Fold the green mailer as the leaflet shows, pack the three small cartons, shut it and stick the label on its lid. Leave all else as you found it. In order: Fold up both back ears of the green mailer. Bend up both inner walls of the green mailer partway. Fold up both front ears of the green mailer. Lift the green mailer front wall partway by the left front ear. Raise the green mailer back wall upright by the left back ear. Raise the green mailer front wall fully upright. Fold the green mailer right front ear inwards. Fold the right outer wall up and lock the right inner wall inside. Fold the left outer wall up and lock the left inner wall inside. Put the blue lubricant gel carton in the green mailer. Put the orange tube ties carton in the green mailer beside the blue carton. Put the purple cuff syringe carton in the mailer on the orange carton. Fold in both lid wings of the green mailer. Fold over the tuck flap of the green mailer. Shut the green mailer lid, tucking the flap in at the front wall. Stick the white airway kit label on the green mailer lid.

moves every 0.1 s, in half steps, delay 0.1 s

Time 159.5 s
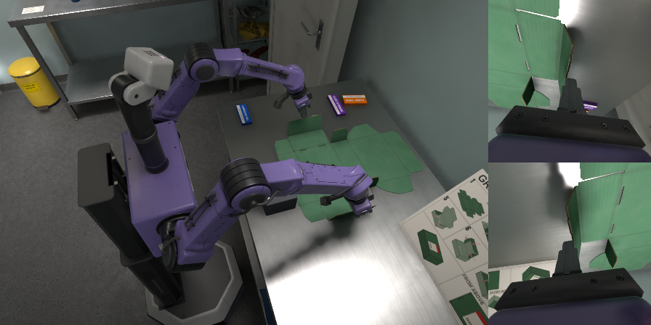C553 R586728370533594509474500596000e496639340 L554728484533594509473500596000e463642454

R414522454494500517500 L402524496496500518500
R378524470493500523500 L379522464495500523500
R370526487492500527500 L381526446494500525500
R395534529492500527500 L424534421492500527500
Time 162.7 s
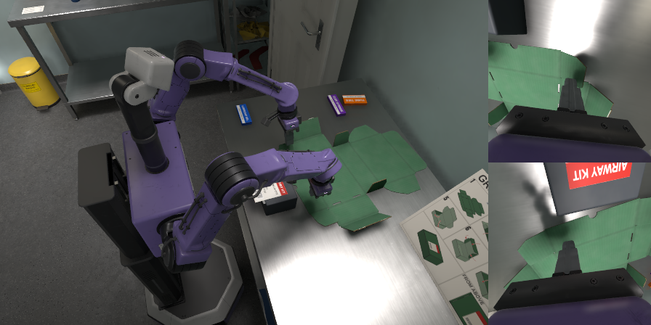C553 R551731393503598521472480594000e489635341 L536731446514598483475520595000e456637447

R491552541533498510500 L513550460467504490500
R494552527525498506500 L510550476475502492500
R495540513516498504500 L503540488485500494500
R497524505 L499526494
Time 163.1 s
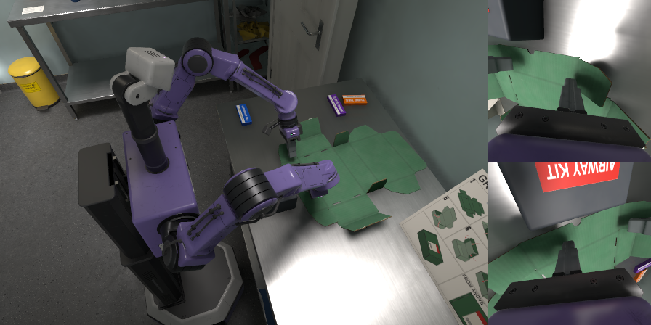C553 R549740402497592540472461588000e499640335 L539739438518592464479539589000e460641458

R498516500502500500500 L498514498498500500500
R500512500 L500512500
hold
hold
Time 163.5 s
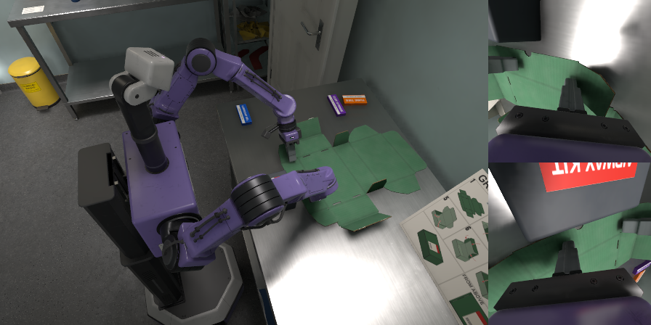C553 R549743402496590543472458586000e502643334 L539743437519590461479542588000e462643460

L500500500
R498500500
hold
R500498498 L500498500
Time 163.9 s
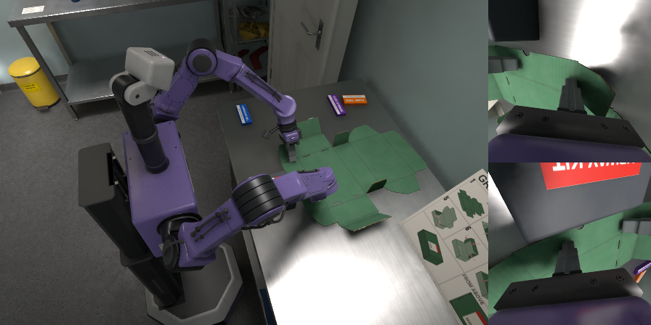C553 R549744403497590543472458586000e502643334 L539744437519590461479542588000e462643460

R501480494494500499500 L499482506506500501500
R504460484486502497500 L494462515514500503500
R508442467475502492500 L489442532525498506500
R512436447467504490500 L482436551533496510500
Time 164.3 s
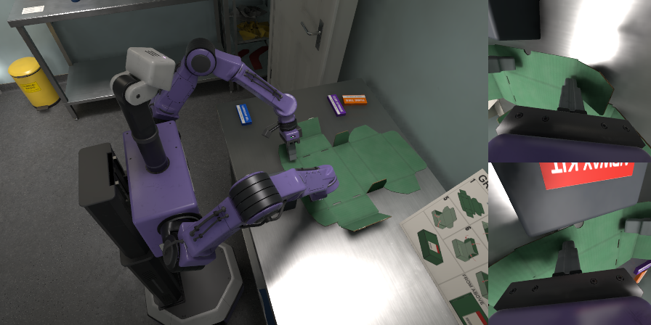C553 R550741401497592540472461588000e500641335 L539741438518592464479539590000e461641458

R519446424461504489500 L479446575539496511500
R525460416461498489500 L469464583540496511500
R528458441472470489500 L440480556535496510500
R525446479486438491500 L406490515527498508500
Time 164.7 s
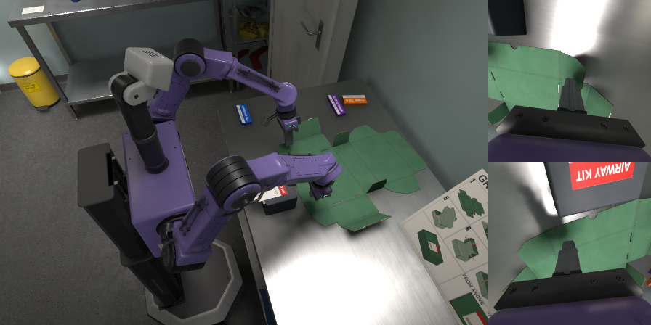C553 R552731389504598519472483594000e489635340 L535731450513598486475517595000e455636448

R524440514497416493500 L392496488519498506500e422464466
R525446536504408493500 L400498479515500506500e425468495
R531466571506408491500 L434500485e448480519
R536486601510408490500 L469502493503500503500e472490524
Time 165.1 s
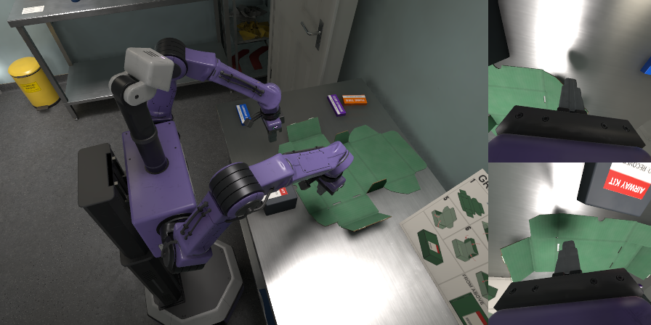C553 R557721389502599516432490572000e493636335 L518729450510600501473502596000e442630441

R538500620512408491500 Le492496519
R538506621514408491500
R533524616513414489500 L504506491
R525546608511422488500 L511512480e518506504
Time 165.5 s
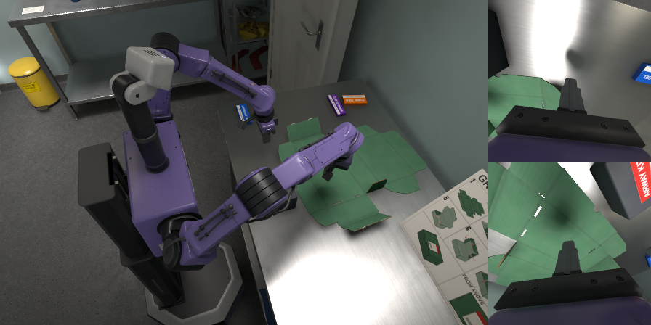C553 R564719409496598522403492521000e506647341 L514730450509600502473500596000e439629444

R512576591509438488500 L523522470
R502594570507454489500 L530526466
R497574540504474493500 L525522473
R496536518503488497500
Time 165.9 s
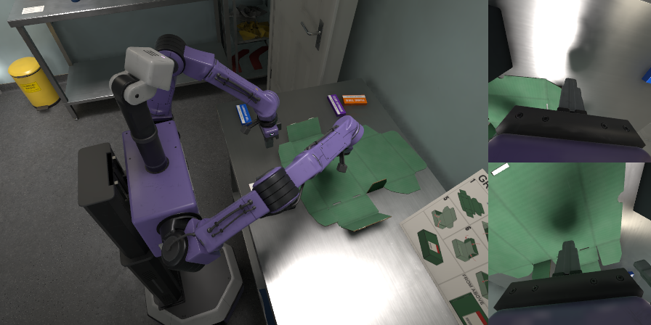C553 R567731426493597524402498478000e514662352 L518733446508600502473500596000e444630444

R497506503
hold
hold
hold
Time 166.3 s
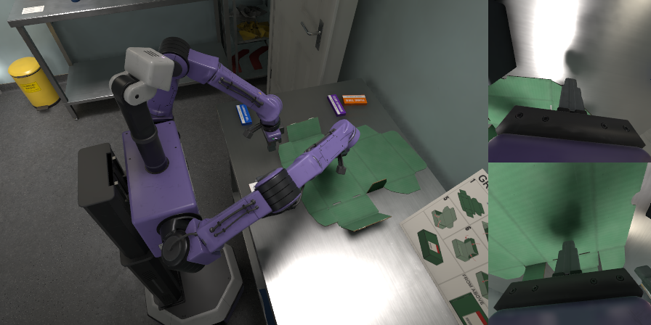C553 R566735428493597525404500473000e515665354 L519734443508600502473500596000e446631443

hold
R502500498
hold
hold
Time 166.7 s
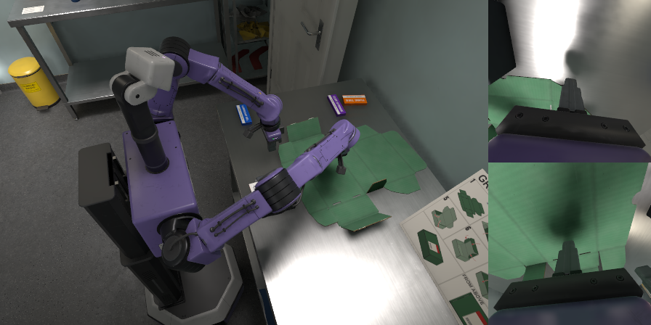C553 R567735428493597525404500473000e515665354 L519734444508600502473500596000e446631443

hold
R509504490500496500540 L522486530500496500500
R516506477500490500540 L544472559500490500500
R523508470500488500540 L560466579500486500500
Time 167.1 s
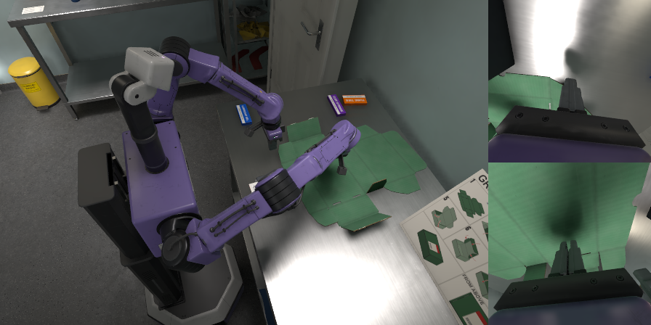C553 R568736427493597525404500472022e515665354 L521733446509600502472500596000e446631443

R523516470500488500533 L560478577500486500500
R515534479500490500500 L546520551
R507550487 L526560520
R501550496 L511558496
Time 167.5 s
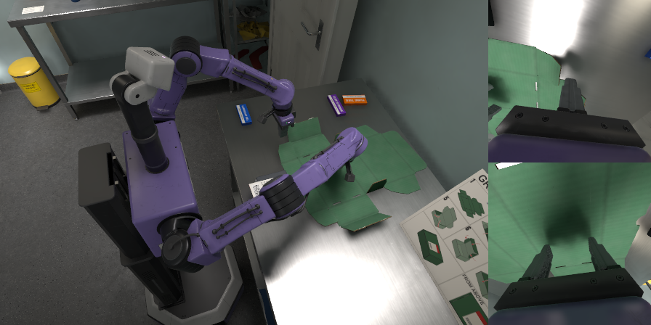C553 R571740422491596525406500465070e517668351 L531732458508600502465500594000e453635449

R500538498 L507530489
R500526500 L505504489
R498526500 L503498486
R500528500 L510488476
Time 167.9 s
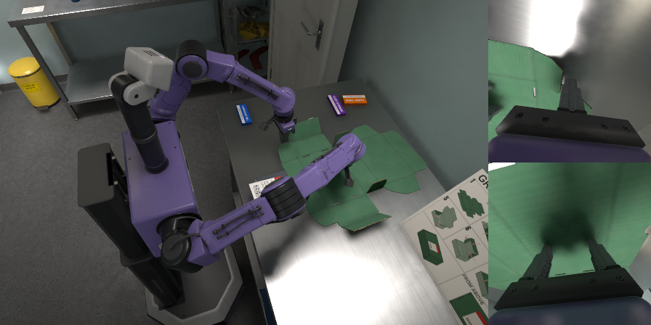C553 R571745422491596525406501465069e519670351 L532737457508600503465500594000e457637449

L517476461
L523468452496500499500
L525470444490500498500
L529480437482502496500
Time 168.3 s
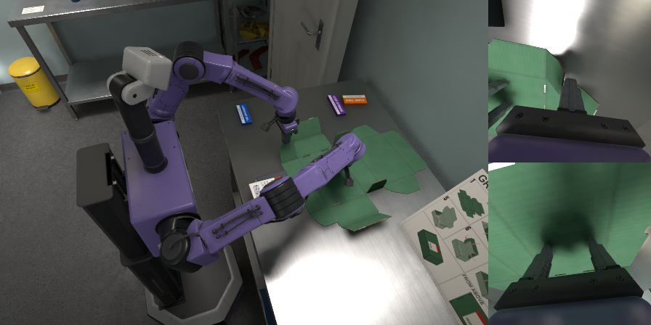C553 R571745422491597525406500465069e519671352 L534732450509600502465501594000e457637446

L529486437475502492500
L531500437470502489500
L529514437468502489500
L528532441466504488500
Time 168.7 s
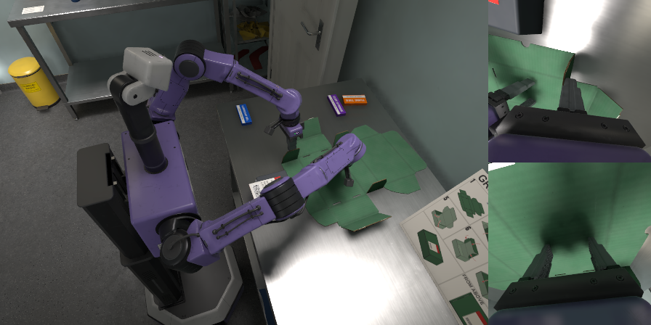C553 R571745422491596525406500465069e519671352 L539730438514598487466517593000e457637448

L525544446466504488500
L519552461470504489500
L514552476476502490500
L509542490
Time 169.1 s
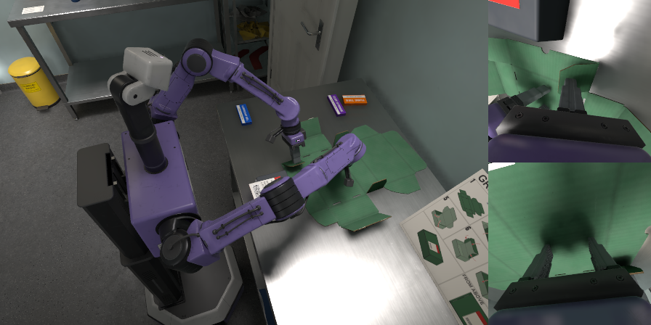C553 R571745422491596525406500465069e519671352 L542738429521592467470538588000e461641458

L507528495
L506516499498500500500
L504510501
L504508501
